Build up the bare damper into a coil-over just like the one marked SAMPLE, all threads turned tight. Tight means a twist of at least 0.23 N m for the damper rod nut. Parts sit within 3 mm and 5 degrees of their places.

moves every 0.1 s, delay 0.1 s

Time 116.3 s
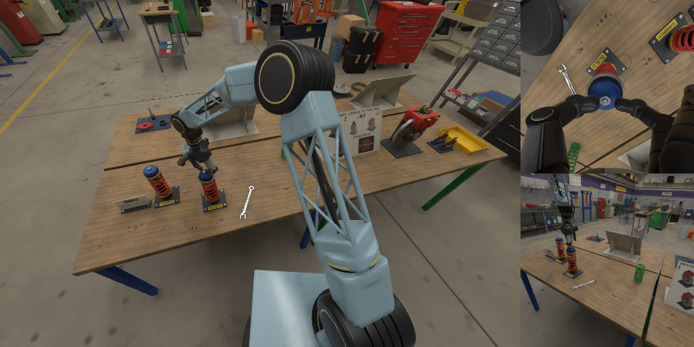C550 R435672401500600500410500544023t500476658i530624657m500522660r470624657e517543344

R501500499499452500500
R500500499500453500500e517510516
R500500499500454500500
R501500499500454501500
R501500499500454501500
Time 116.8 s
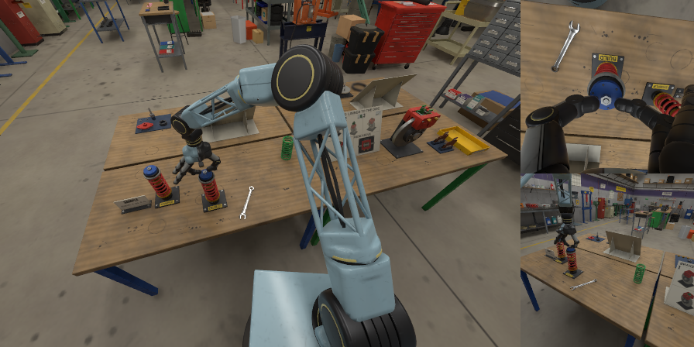C550 R435673401500600500409500459023t500476657i530624657m500522660r470625657e525548352

R501500499500454500500
R500501500500454500500
R500501500500454500500
R501500500500454500500
R501500499500454500500e514517514
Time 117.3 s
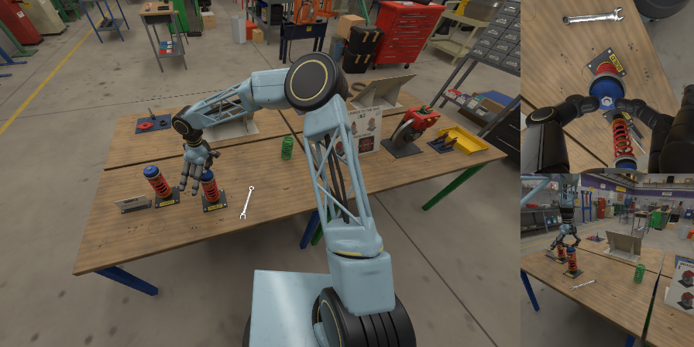C550 R436673401500600500473500404023t500476657i530624657m500522660r470625657e532554359

R501501500500454500500
R501501500500455500500
R500500500500456500500
R500500500500456500500
R501500501500459500500
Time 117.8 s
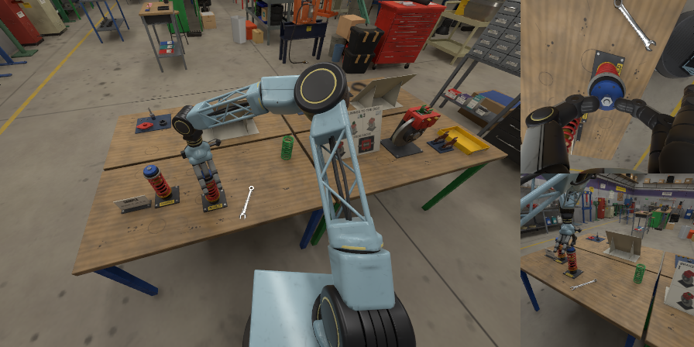C550 R436672401500600500554500416023t500476657i530624657m500522660r470625657e539562365

R501500500500474500500
hold
R500500500500499500500
hold
R500499500
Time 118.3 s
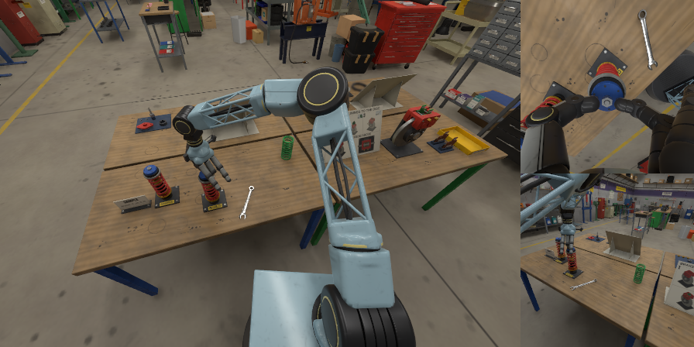C550 R436673401500600500578500437023t500476657i530624657m500522660r470625657e541565368

hold
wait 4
Rt500503500m500497500
Rt500505500m500495500
hold
Rt500504500m500495500
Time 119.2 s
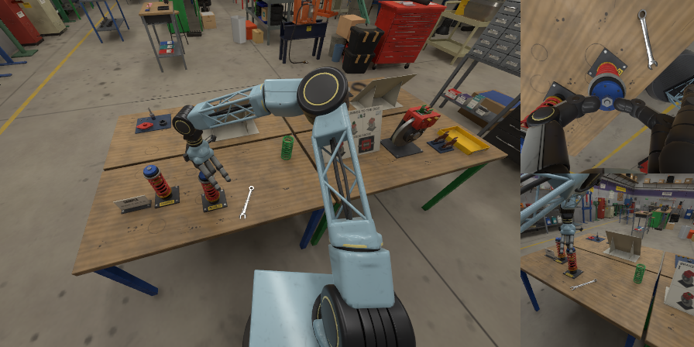C550 R436672401500600500578500437018t500478658i530624657m500519660r470625657e541565368

Rt500503500m500495500
Rt500503500m500500501
Rt500499500m500499500
R500500500t500501498i500498502m500495497r500499501
R500500500500510500500i500494505m500494497r500496503e500500500
R500500500500528500500t500502499i500493506r500495504
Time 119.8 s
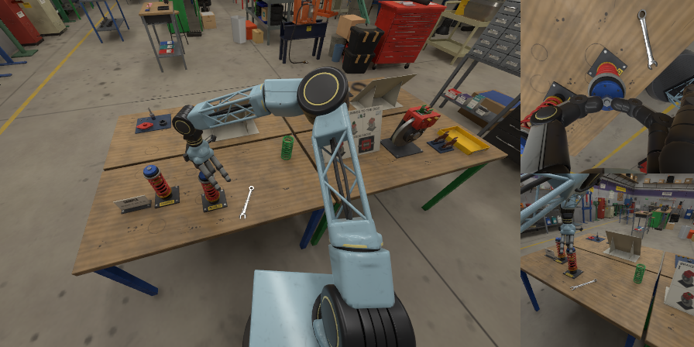C550 R436672401500600500577500436011t500482657i530624658m500516660r470624657e541565368

R499500500500540500500r500496504
R499500500500545500500i500494504m500494498r500493506
R499500500500545500500t500503499i500495504m500493497r500492506
R499500500500545500500i500494504r500495504e489487490
R499500500500546500500i500493504m500493497r500498502
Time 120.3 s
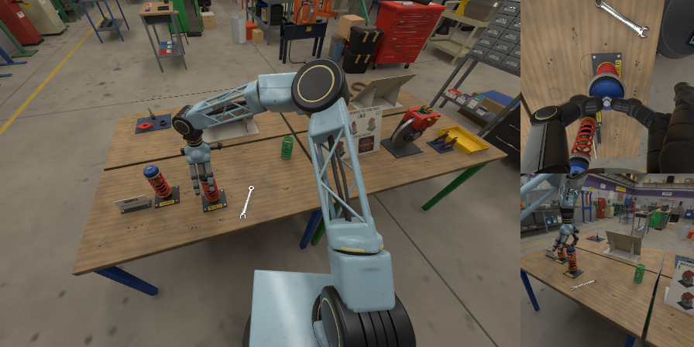C550 R436672401500600500512500401010t500482657i530614665m500515660r470614666e537559363

R500501500500547500500t500504498i500495503m500492497r500497502
R500501500500547500500t500505498i500494504m500491496r500498501
R500501500499546500500i500494504
R500501501499546500500t500506497i500493504m500490495r500503498
R500501501500546499500e487491489
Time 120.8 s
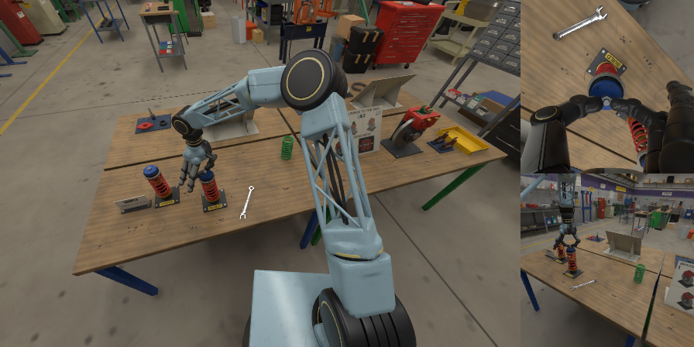C550 R436672401499600500432499427010t500482657i530605672m500515660r470607671e530551356

R500501500500546499500t500507496i500495502m500489494r500502498
R500501500500547500500i500495503
R500501500500547500500i500495502r500499500
R500501500500546500500
R500501500500546500500
